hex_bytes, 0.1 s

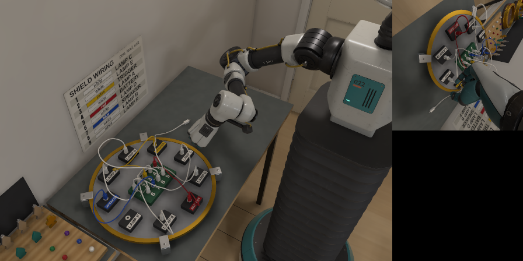R 17 954 878, -14 74 65, -57 48 -67, 13, tips 15 27 124, 15 66 126, 6 44 75, -10 40 66, -22 39 59. Base. Camera 1142, 0 72 69, 100 0 0

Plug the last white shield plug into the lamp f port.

8067B08E18848218B4DDB800800800800800800800800800800800800800800800800800800
